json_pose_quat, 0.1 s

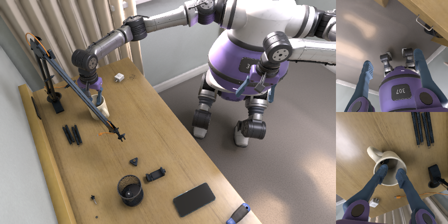R 500 -661 104, 8 -7 -99, 7 -99 8, 22. L 445 -21 237, 0 0 -100, 0 -100 0, 100. Camera 1041 -210 838, -59 -13 -79, -22 97 0
{"right": {"position": [0.500, -0.661, 0.104], "rotation": [0.037, 0.998, 0.037, 0.037], "gripper": 0.022}, "left": {"position": [0.445, -0.021, 0.237], "rotation": [0.000, -1.000, -0.001, 0.000], "gripper": 0.100}}

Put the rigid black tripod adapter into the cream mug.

{"right": {"position": [0.490, -0.653, 0.141], "gripper": 0.044}}
